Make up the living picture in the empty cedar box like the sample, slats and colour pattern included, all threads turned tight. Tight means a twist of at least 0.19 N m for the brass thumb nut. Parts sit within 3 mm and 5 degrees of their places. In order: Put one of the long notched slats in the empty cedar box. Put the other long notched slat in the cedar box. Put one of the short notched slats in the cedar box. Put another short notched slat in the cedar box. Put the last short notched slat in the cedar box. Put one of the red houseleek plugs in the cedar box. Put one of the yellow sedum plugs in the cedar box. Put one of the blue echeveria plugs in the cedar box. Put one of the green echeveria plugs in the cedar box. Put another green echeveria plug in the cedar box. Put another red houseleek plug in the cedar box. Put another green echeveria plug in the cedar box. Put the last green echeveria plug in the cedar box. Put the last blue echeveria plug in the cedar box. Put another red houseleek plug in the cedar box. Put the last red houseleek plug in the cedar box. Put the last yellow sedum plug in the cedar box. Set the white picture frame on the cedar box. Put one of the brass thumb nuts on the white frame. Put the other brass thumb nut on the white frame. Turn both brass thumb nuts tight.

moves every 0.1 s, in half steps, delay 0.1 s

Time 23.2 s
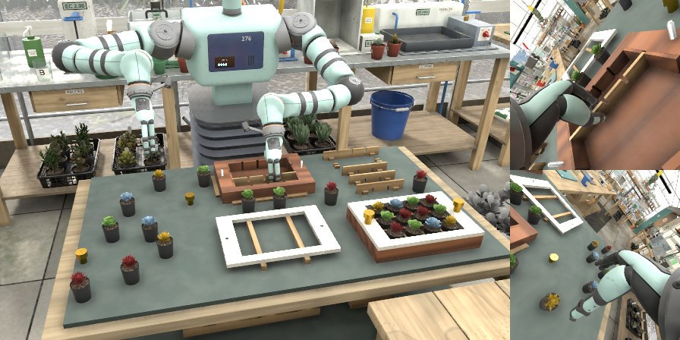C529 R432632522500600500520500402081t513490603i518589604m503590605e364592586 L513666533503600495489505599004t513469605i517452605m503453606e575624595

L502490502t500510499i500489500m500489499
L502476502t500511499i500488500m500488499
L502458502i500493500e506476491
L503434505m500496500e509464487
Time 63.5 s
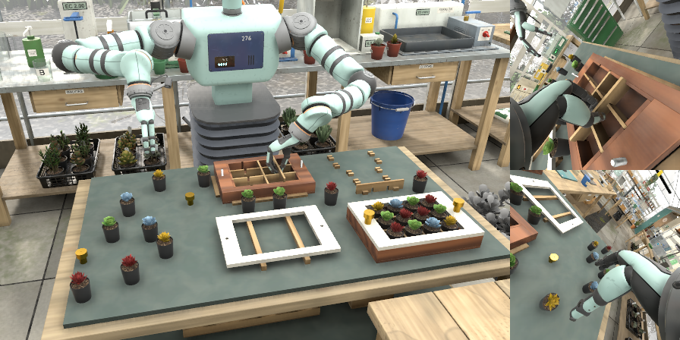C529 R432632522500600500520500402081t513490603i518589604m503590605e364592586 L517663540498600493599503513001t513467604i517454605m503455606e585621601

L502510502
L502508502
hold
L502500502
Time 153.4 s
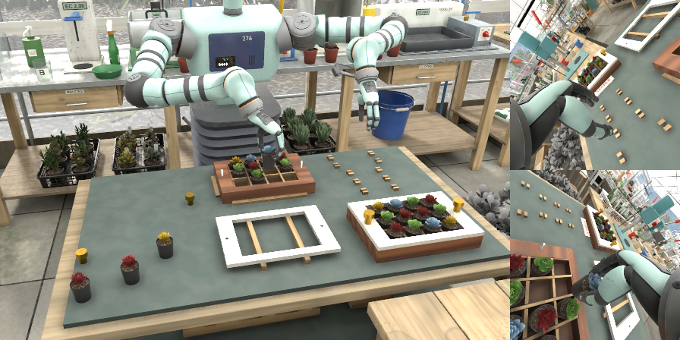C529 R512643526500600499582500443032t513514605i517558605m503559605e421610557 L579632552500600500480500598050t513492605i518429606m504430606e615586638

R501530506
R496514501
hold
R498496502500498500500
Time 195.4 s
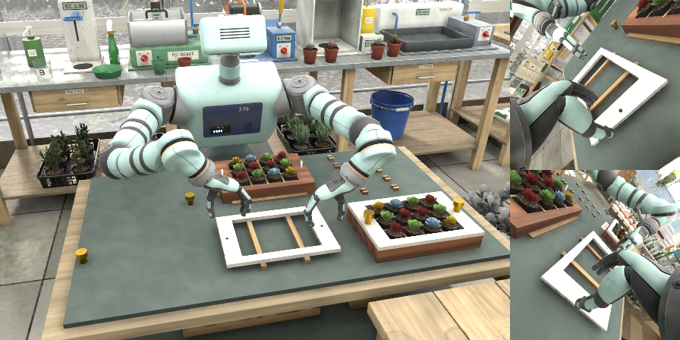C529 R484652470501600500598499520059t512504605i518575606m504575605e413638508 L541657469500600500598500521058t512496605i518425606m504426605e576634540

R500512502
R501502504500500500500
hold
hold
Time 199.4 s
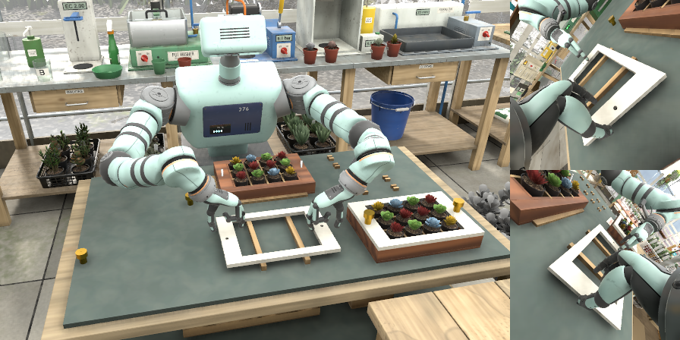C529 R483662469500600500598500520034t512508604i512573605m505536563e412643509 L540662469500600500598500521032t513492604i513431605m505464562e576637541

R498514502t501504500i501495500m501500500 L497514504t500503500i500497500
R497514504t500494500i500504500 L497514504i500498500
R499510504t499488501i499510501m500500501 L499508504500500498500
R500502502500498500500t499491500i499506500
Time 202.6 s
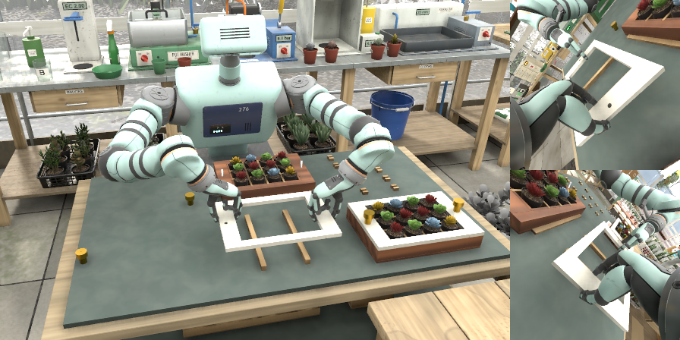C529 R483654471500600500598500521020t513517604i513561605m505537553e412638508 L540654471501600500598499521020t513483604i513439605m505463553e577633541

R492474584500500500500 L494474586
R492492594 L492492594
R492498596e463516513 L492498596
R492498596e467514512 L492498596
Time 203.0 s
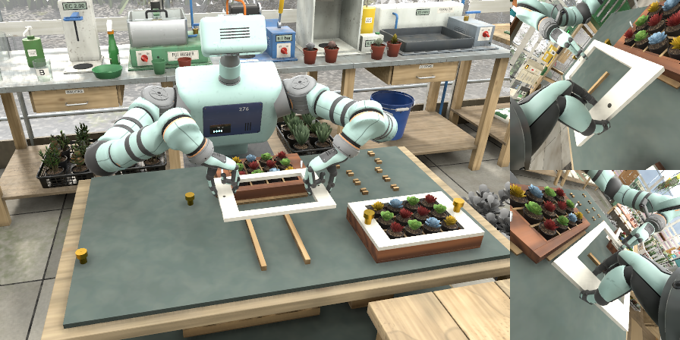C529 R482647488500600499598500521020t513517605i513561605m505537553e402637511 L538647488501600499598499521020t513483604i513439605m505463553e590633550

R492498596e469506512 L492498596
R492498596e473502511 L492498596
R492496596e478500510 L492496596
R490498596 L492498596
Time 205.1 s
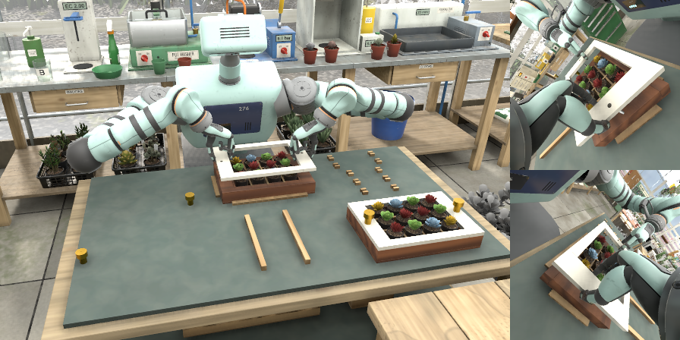C529 R477652537500600500598500521020t513517605i513561605m505537553e390637516 L534652537501600500598499521020t513483604i513439605m505463553e610632582

R498506502 L500506502
R498506502 L499506504
R500504502 L499504504
R500504502 L500504502
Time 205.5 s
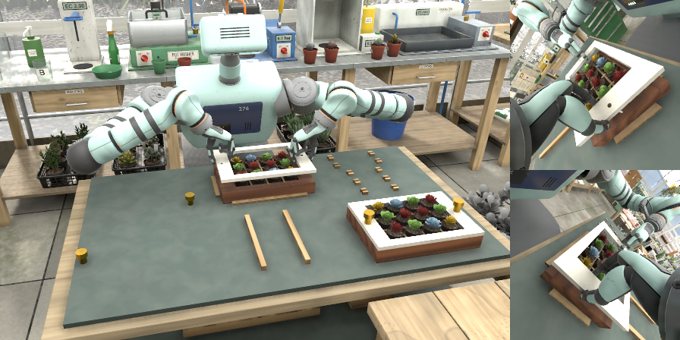C529 R477653537500600499598500521020t513517605i513561605m505537553e390639516 L534654537500600499598500521020t513483604i513439605m505463553e611633583

R498504502 L500504502
R498502502 L498502502
R500502502 L498500502
L500500500
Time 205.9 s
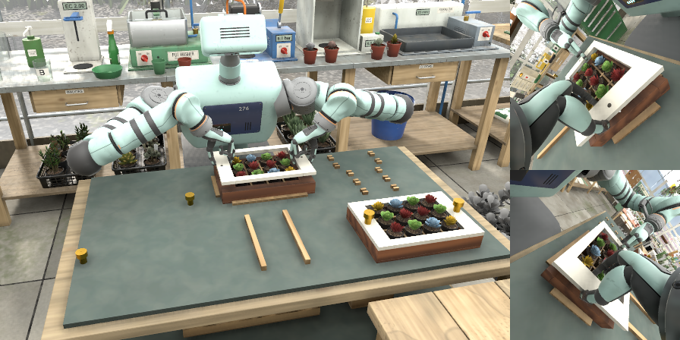C529 R477655537500600499598500521020t513517605i513561605m505537553e389640516 L534655537500600499598500521020t513483604i513439605m505463553e611634583

R500500502
L499498504
R497498504 L497500506
R497498504 L497500504
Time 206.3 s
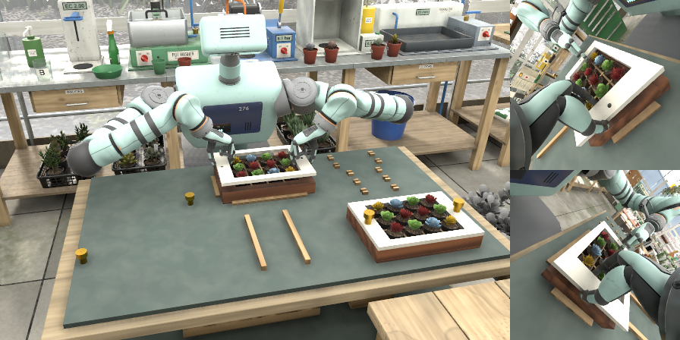C529 R477656537500600499598500521020t513517605i513561605m505537553e389640516 L534655537500600499598500521020t513483604i513439605m505463553e611634583

R500500502 L500500500
R500502500 L500500500
L500500502
hold
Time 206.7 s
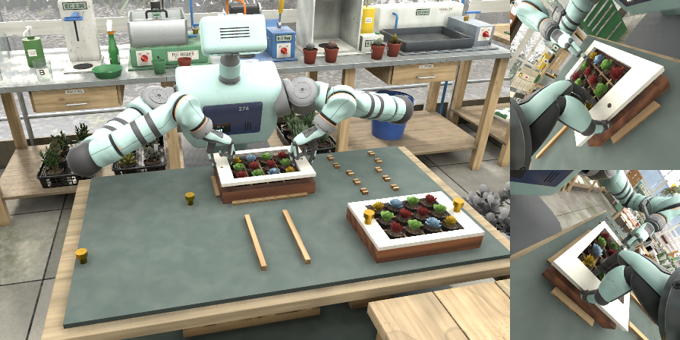C529 R477656537500600499598500521020t513517605i513561605m505537553e389641516 L534656537500600499598500521020t513483604i513439605m505463553e611635583

R499498504 L500498502
hold
hold
R498504502 L500504502
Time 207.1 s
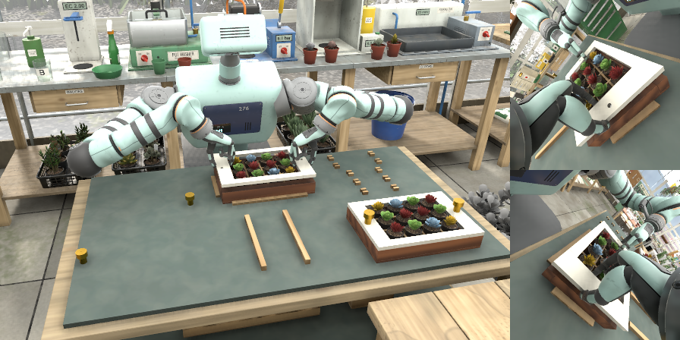C529 R477657537500600499598500521020t513517605i513561605m505537553e389641516 L534657537500600499598500521020t513483604i513439605m505463553e611635583

R498512502 L498512502
R500514502 L498514502
R500512502 L499512504
R500508502 L499508504
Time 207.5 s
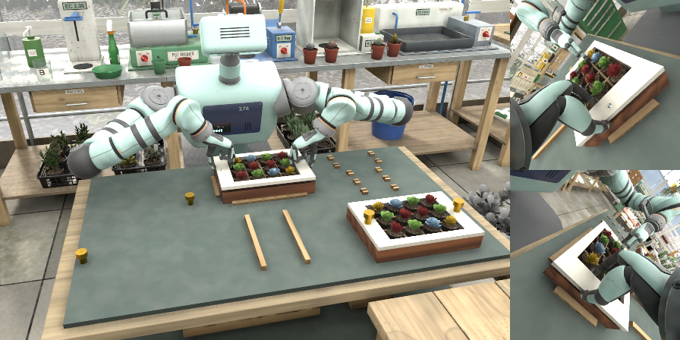C529 R477659537500600499598500521020t513517605i513561605m505537553e389643517 L534659537500600499598500521020t513483604i513439605m505463553e611636583

R500504502 L500502502
L500500502
hold
hold
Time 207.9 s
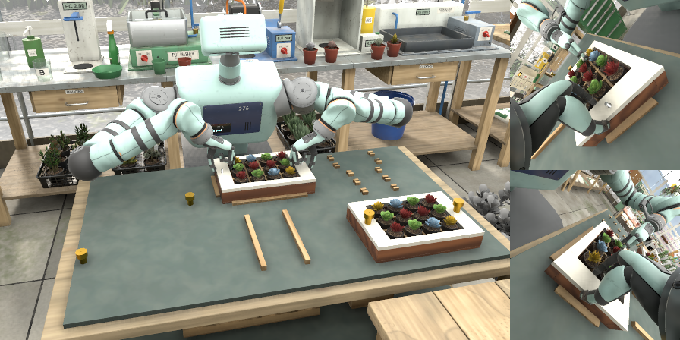C529 R477661537500600499598500521020t513517605i513561605m505537553e389645517 L534661537500600499598501521020t513483604i513439605m505463553e611637584

R498500502t501508499i501492499 Lt500492499i501509499
Rt500501500i500500501 L500502502t500499500i500501500
Rt500499500i500501500 Lt500501500i500499500
Rt500498500i500501500 Lt500501500i500498500
Rt500498500i500502500 Lt500502500i500497500
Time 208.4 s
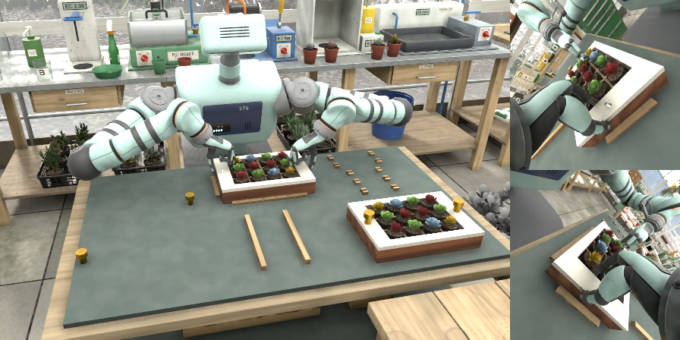C529 R477661537501600499598500521022t512516605i513563606m505537553e388645517 L534661537499600498598501521022t513484604i513438605m505463553e611637584

Rt500497500i500502500 Lt500502500i500496500
R500498500t500497500i500504500 L500498500t500503500i500496500
R500496500 Lt500502500i500495501
R498494502i500504500 L500494502t500501500
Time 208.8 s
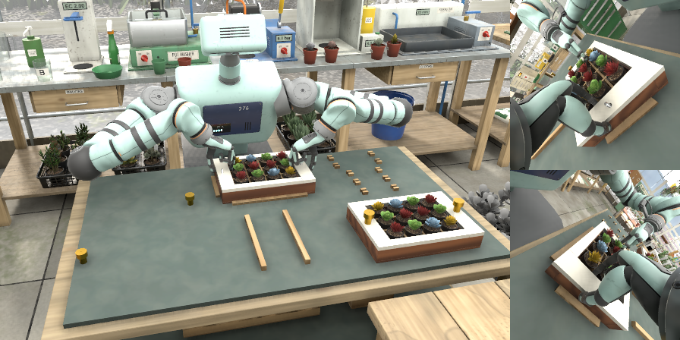C529 R477661537501600499598500521025t512513605i513564605m505537553e389645517 L534661537500600499598501521025t513487604i513436605m505463553e611637584

R498488502 L500488502e497502493
R500474502i500499500m500499504 L500476502i500499500m500500501e498496491
R499462504i500499500m500499506 L500462502i500501499m500501505e498484489
R499450504m500499506 L497448504m500500505
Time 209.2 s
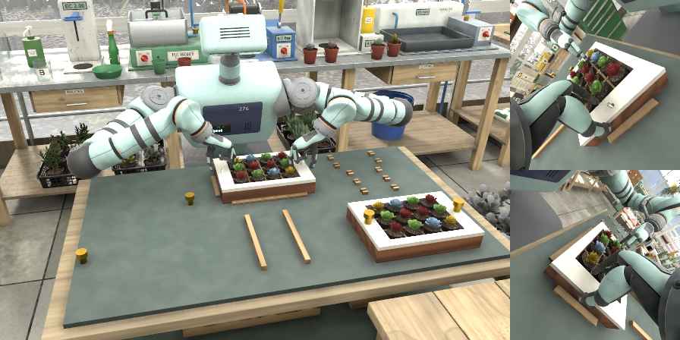C529 R477658537500600499598500521028t512512605i513567605m505537554e389642517 L534658537500600499598500521028t513488604i513433606m505463554e611637583

R500442502m500500505 L497440504m500500505
R500452500e509472494 L498452502m500500504
R500468502e509486496 L500470502m500500504
R500484502m500500501 L500484502
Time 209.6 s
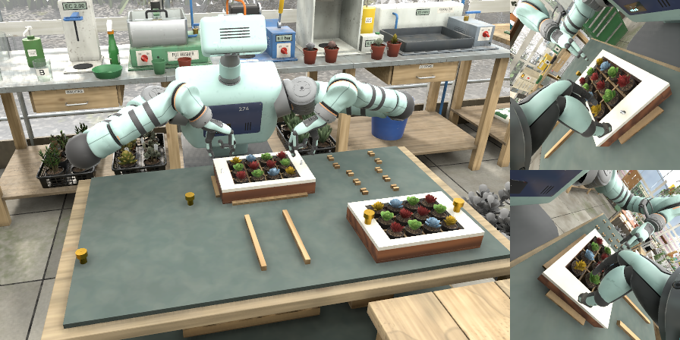C529 R477648537500600499598500521027t512512605i513567605m505536561e390634515 L534647537500600498598500521027t513488604i513434605m505463560e610630581

hold
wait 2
Li500499501m500500501
Lt500505501i501493502m499500510
Lt500513501i503485501m499490528
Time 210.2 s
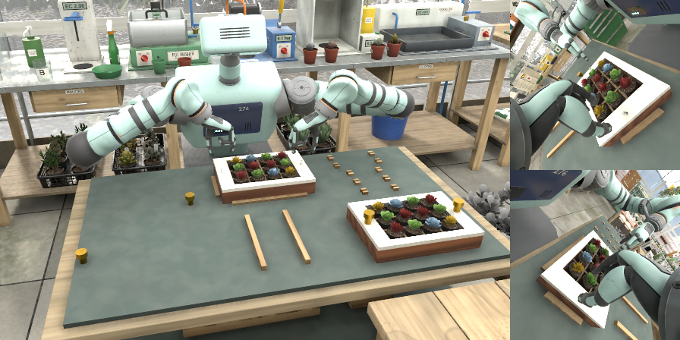C529 R477646537500600499598500521027t512512605i513567605m505536562e391633515 L534646537500600499598500521027t513488604i513434605m505463562e610629581

Lt500519500i504481499m498465539
Lt500517498i502485497m499454532
Lt500511498i502492498m499459515
Lm500476502
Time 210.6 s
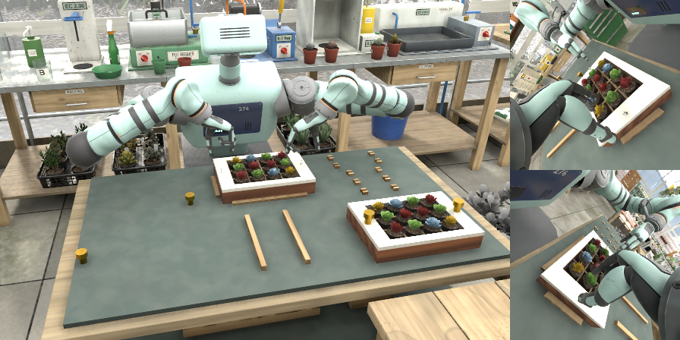C529 R477646537500600499598500521027t512512605i513567605m505536562e391633515 L534646537500600499598500521060t512503605i516416606m504444599e610629581

Lm500489499
hold
Ri500501500m500500501
Rt500495501i501507501m500501510
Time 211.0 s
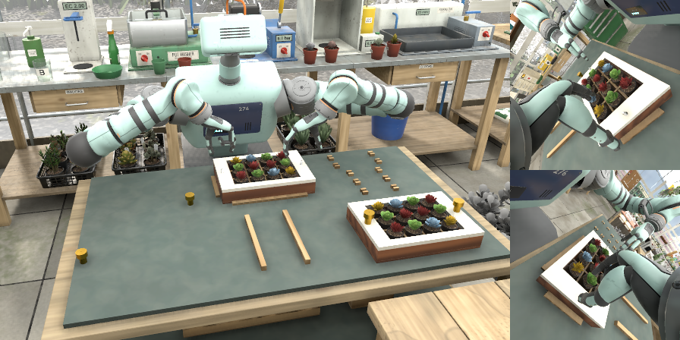C529 R477646537500600499598500521027t512512605i513567605m505536562e391633515 L534646537500600499598500521081t512510603i517411604m503411606e610629581

Rt500487500i502515500m499512529
Rt500481499i504519499m498531539
Rt500483498i504515498m499549531
Rm500538514
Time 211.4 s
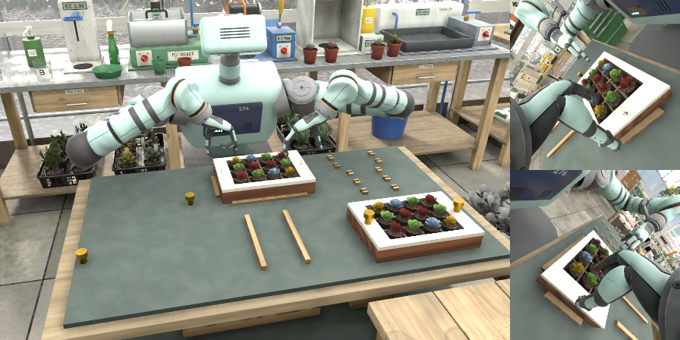C529 R477646537500600499598500521051t512501605i515581606m504546591e391633515 L534646537500600499598500521081t512511603i517411604m503411606e610629581

Rm500524502
Rm500511500
Rm500506500
hold
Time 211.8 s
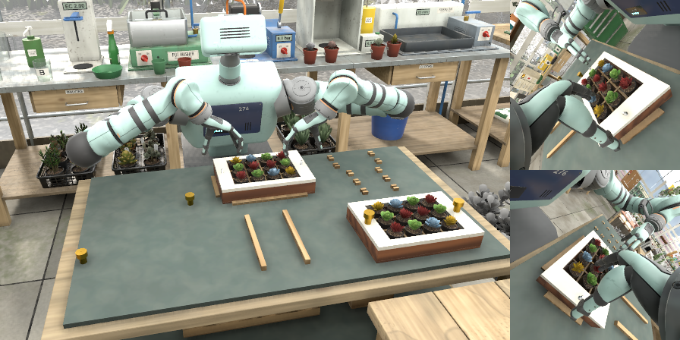C529 R477646537500600499598500521081t512490603i518589604m504587605e391633515 L534646537500600499598500521081t512511603i517411604m503411606e610629581

R498496502t500505501i500498501m500499500 Lt500494501i500504501m500501500
R489496492500502500500t500511501i500493501m500493500 L513496498500492500500t500488501i500509501m500507500
R476498477500506500500t500515501i500488501m500489500 L529496495500482500500t500484501i500514501m500512500
R456498453500512500500t500512500i500488500m500489500 L557494490500468500500t500487500i500512500m500511500
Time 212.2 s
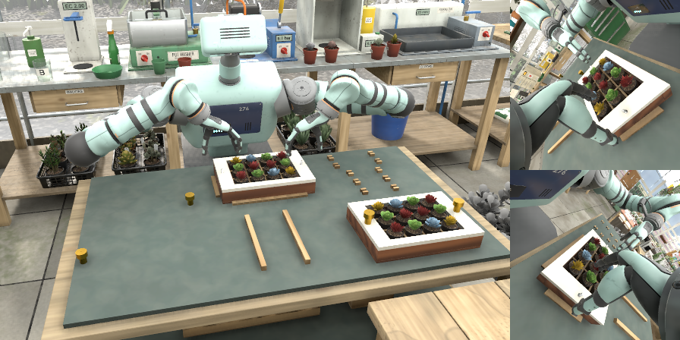C529 R476646535500600499598500520074t512498605i517583606m504585606e390633515 L536646536500600499597501525073t513502604i517418606m503415606e611629582

R438498431500518500500t500510500i500490500m500489500 L584490486500454498500t500495500i501509500m500511500
R434498430500520502500t500505500i500490500m500488500 L588490486500452498500t500497500i501504500m500505500
R441498436498518502500t500506500i500496500m500489500e454506538 L580492489500456500500t500498500i500502500m500505500e497446581
R447498439500518502500t500505500i500496500m500495500e465506532 L574492488500460500500t500496500m500500499e493464560
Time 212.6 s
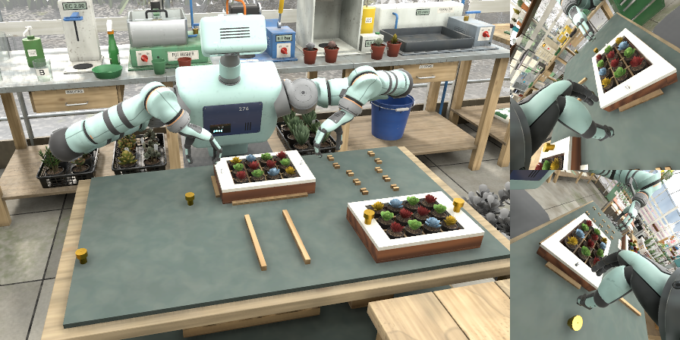C529 R463646521500600499600500507048t512509605i517569606m504570606e376634524 L553644533500600499584501554054t513493604i518429606m504426606e613620601

R438498429500520502500i500496500m500496500e465502534 L582492485502456498500t500491500i500504500m500501500e503512535
R428498419500522500500m500499499e465500536 L599492484502446498500t501500500i500501500m500502500
R423498414500524500500t501500500i500499500m500498500e472500531 L598492486500446498500t500502500
R421498412498526502500t500501500i500499500 L583494489500454498500i500498500
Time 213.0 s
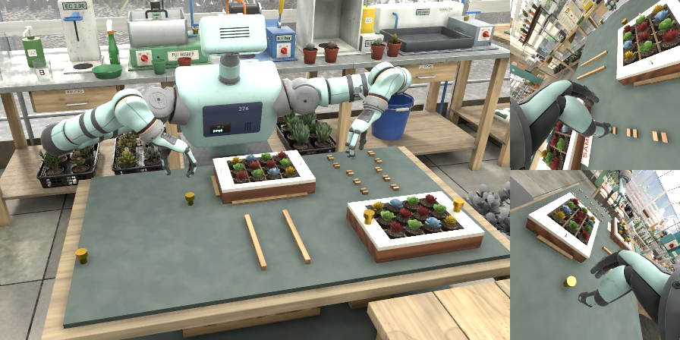C529 R449646504501600500600499492040t512513605i517566606m504566605e368634532 L572643529500600500559500581047t513489605i518431606m504428605e614621610

R419498411498526502500 L558494493500466498500
R419498411500524502500 L537496497500480498500
R419498411500524502500 L518496499500490500500
R419498411498526502500
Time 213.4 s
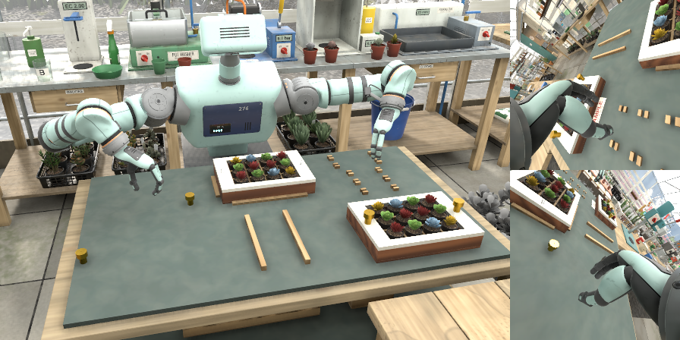C529 R434646487500600500597500476039t513514605i517565606m504565606e364633536 L583642528500600500541500591050t513491604i518429606m504429605e614625613

R421498412498526502500
R421498412498526502500 L497498504500500498500
R421498412498524502500 L499498504
R423502414500524502500
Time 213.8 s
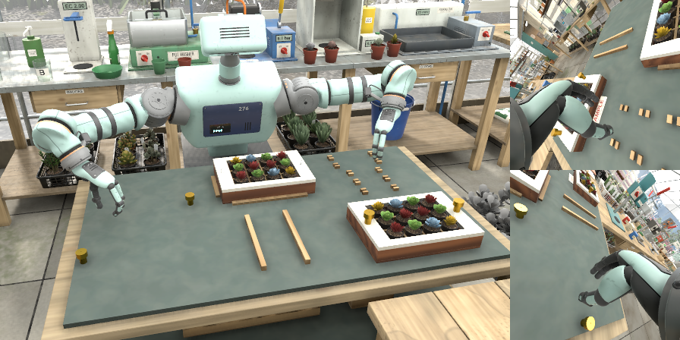C529 R415646464500600500590500456039t512514605i517565606m504565606e366633534 L584642528500600500540500592050t513491604i518429606m504429605e614626613

R443526434500520502500
R467552461498512502500
R483550482
R494536497
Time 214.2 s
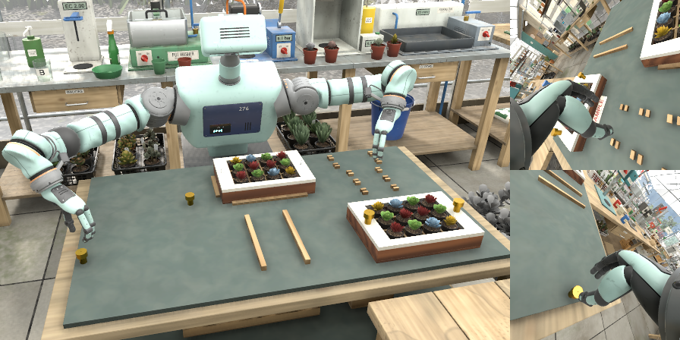C529 R404654452500600500584500446039t512514605i517565606m504565606e371635529 L584642528500600500540500592050t513491604i518429606m504429605e614626613

R500516502
R502502502
hold
hold
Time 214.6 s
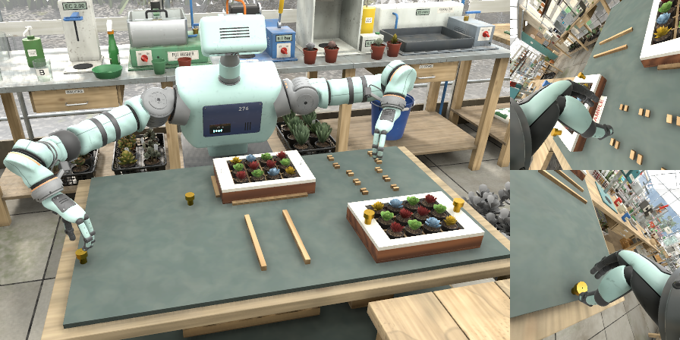C529 R404658451500600500584500446039t512514605i517565606m504565606e371638529 L584642528500600500540500592050t513491604i518429606m504429605e614626613

hold
R500508502
R498518502
R498524502
R498528502
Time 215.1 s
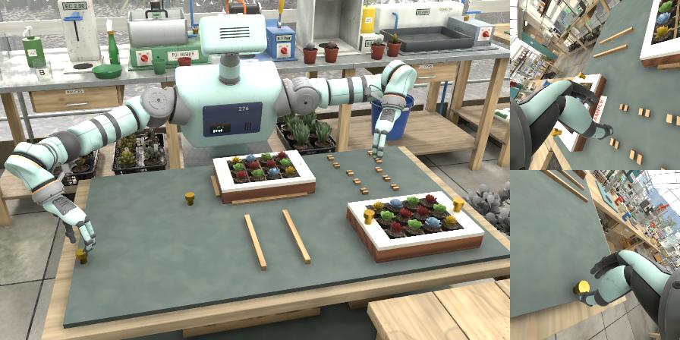C529 R404660451500600500584500446039t512514605i517565606m504565606e370639530 L584642528500600500540500592050t513491604i518429606m504429605e614626613

R498524502
R500514502
R499506504
hold
